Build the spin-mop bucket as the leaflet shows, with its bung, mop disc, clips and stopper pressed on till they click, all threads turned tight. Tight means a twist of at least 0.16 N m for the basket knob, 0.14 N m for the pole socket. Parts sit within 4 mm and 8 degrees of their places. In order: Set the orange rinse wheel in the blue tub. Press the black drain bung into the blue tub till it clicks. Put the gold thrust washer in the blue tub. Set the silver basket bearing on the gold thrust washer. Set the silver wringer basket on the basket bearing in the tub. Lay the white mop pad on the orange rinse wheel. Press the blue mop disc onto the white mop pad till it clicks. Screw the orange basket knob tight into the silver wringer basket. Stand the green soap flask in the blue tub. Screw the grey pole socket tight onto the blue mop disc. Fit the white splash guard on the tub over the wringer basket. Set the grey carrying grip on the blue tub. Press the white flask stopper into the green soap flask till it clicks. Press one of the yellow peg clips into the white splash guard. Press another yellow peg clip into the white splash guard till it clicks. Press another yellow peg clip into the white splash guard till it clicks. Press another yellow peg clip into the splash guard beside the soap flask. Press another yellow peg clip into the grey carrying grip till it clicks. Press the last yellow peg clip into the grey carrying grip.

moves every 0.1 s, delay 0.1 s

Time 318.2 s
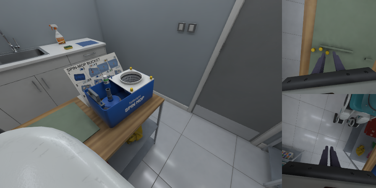C540 R599566249498600501414498551008e622521180 L330628309501600500594499465032e371541249 E534540

L498504499
hold
hold
hold
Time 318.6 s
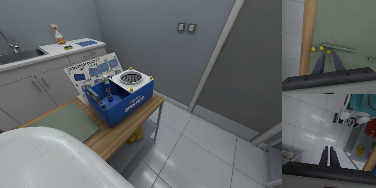C540 R599566249499600501414498551008e622521180 L329630308500600500594500465032e371542249 E534540

hold
L500503500
L500507500
L500512500
L500515500500499500500
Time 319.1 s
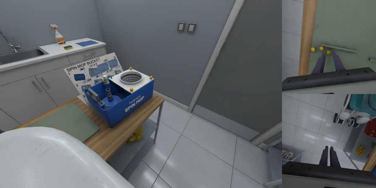C540 R599566249498600501414498551008e622521180 L329633308500600500594500465032e371543250 E534540

L500513500e501510501
L500509500
hold
hold
